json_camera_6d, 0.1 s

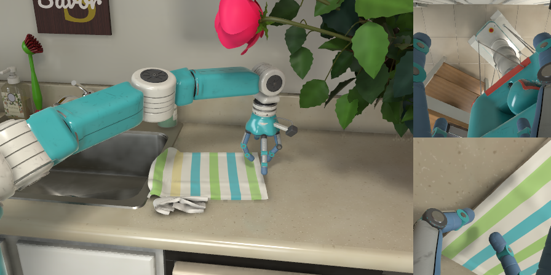R 140 52 1143, -3 90 44, -100 -3 0, 27, tips 0 -20 123, 96 0 109, 0 20 123, -96 0 108. L -649 -65 736, 0 91 42, 80 -26 54, 126, tips 0 73 123, 73 0 123, 0 -73 123, -73 0 123. Camera 578, 0 -91 -42
{"right": {"position": [0.140, 0.052, 1.143], "rotation": [-0.012, 0.436, -0.900, -0.999, -0.033, -0.003], "gripper": 0.027, "thumb": [0.000, -0.020, 0.123], "index": [0.096, 0.000, 0.109], "middle": [0.000, 0.020, 0.123], "ring": [-0.096, 0.000, 0.108]}, "left": {"position": [-0.649, -0.065, 0.736], "rotation": [-0.600, -0.336, 0.726, 0.800, -0.255, 0.543], "gripper": 0.126, "thumb": [0.000, 0.073, 0.123], "index": [0.073, 0.000, 0.123], "middle": [0.000, -0.073, 0.123], "ring": [-0.073, 0.000, 0.123]}}

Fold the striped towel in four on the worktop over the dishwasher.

{"right": {"position": [0.140, 0.057, 1.144], "rotation": [-0.016, 0.436, -0.900, -0.999, -0.038, -0.001], "gripper": 0.027, "thumb": [0.000, -0.021, 0.123], "index": [0.096, 0.000, 0.109], "middle": [0.000, 0.021, 0.122], "ring": [-0.096, 0.000, 0.108]}, "left": {"position": [-0.649, -0.065, 0.736], "rotation": [-0.600, -0.337, 0.726, 0.800, -0.255, 0.543], "gripper": 0.126, "thumb": [0.000, 0.073, 0.123], "index": [0.073, 0.000, 0.123], "middle": [0.000, -0.073, 0.123], "ring": [-0.073, 0.000, 0.123]}}
